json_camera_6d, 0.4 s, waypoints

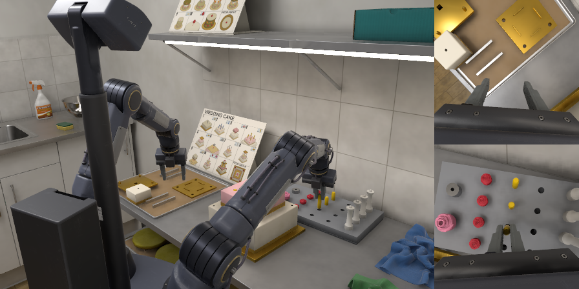R 376 187 1427, 19 78 59, 88 13 -46, 12. L -166 124 1505, 4 83 56, 100 -1 -6, 64. Base. Camera 749, -3 -94 -33
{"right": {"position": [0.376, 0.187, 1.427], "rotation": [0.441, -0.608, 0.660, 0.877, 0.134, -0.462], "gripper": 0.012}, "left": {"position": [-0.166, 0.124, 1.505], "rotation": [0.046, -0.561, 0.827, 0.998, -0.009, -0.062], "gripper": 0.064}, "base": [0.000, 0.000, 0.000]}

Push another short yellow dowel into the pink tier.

{"right": {"position": [0.342, 0.114, 1.383], "rotation": [0.441, -0.604, 0.664, 0.876, 0.131, -0.464], "gripper": 0.000}, "left": {"position": [-0.166, 0.124, 1.506], "rotation": [0.046, -0.561, 0.826, 0.998, -0.009, -0.062], "gripper": 0.064}, "base": [0.000, 0.000, 0.000]}
